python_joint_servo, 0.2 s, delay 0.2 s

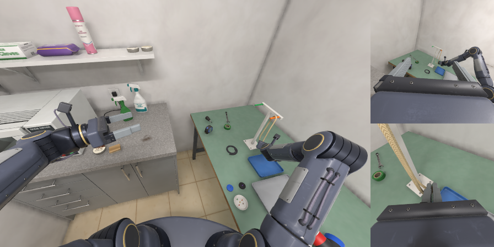R joints 25 46 -5 92 23 -26 149, 614 -504 935, 70 -43 -57, -53 -85 0, 4. L joints 23 -20 -6 120 70 76 84, 360 207 1331, 60 -80 -7, -77 -60 23, 110. Torso joints 585. Base. Camera 56 5 1606, 74 5 -67, 7 -100 0
right.servo_j([0.444, 0.808, -0.085, 1.599, 0.397, -0.447, 2.596])
right.gripper.move(0.004)
left.servo_j([0.394, -0.350, -0.109, 2.100, 1.220, 1.320, 1.472])
left.gripper.move(0.110)
torso.move(0.585)
base.move(0.000, 0.000, 0.000)

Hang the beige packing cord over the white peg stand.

right.servo_j([0.441, 0.813, -0.083, 1.583, 0.397, -0.433, 2.587])
right.gripper.move(0.000)
